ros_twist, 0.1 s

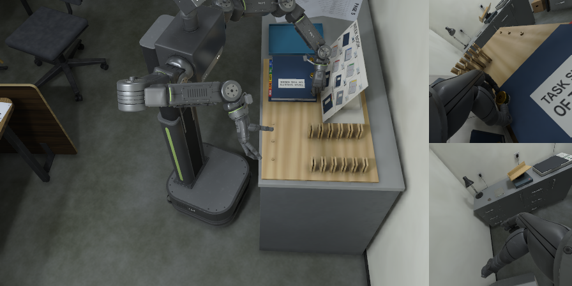R 496 -344 516, 83 20 -53, -4 -91 -41, 81, tips 13 -10 103, 18 89 104, 3 90 105, -11 90 102, -24 88 86. L 488 331 49, 0 0 -100, -24 97 0, 18, tips 14 -18 90, 14 -61 91, 5 -37 62, -9 -34 56, -18 -33 50. Base. Camera 765 -1049 1624, -31 48 -82, 89 44 -8

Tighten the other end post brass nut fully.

right_twist: {linear: {x: 0.000, y: 0.000, z: 0.000}, angular: {x: 0.00, y: 0.00, z: 0.00}}
right_gripper: {position: 0.081}
right_thumb: {thumb_x: 0.000, thumb_y: 0.000, thumb_z: 0.000}
right_index: {index_x: 0.000, index_y: 0.000, index_z: 0.000}
right_middle: {middle_x: 0.000, middle_y: 0.000, middle_z: 0.000}
right_ring: {ring_x: 0.000, ring_y: 0.000, ring_z: 0.000}
right_little: {little_x: 0.000, little_y: 0.000, little_z: 0.000}
left_twist: {linear: {x: -0.023, y: 0.062, z: 0.116}, angular: {x: -0.06, y: -0.02, z: 0.26}}
left_gripper: {position: 0.018}
left_thumb: {thumb_x: 0.000, thumb_y: 0.000, thumb_z: 0.000}
left_index: {index_x: 0.000, index_y: 0.000, index_z: 0.000}
left_middle: {middle_x: 0.000, middle_y: 0.000, middle_z: 0.000}
left_ring: {ring_x: 0.000, ring_y: 0.000, ring_z: 0.000}
left_little: {little_x: 0.000, little_y: 0.000, little_z: 0.000}
cmd_vel: {linear: {x: 0.000, y: 0.000}, angular: {z: 0.00}}
